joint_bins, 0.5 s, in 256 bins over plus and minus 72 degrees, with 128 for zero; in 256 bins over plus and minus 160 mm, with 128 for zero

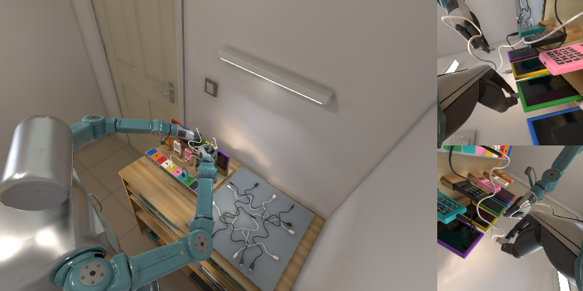R joints 69 12 -65 70 57 -20 -78, 688 56 1039, 94 19 -28, -20 98 -1, 3, tips 14 34 124, 16 59 126, 6 45 63. L joints 69 43 -71 78 49 -11 -41, 714 224 990, 87 14 -48, -26 95 -19, 0, tips 13 -38 123, 16 -57 125, 7 -45 63. Torso joints 319. Base. Camera 163 -501 1843, 49 50 -71, 77 -63 9

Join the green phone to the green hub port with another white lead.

128 128 128 128 128 128 128 1 128 128 128 128 128 128 128 128 128 128 128 129 129 127 126 129 0 119 154 142 122 101 145 128 128 128 128 128 128 128
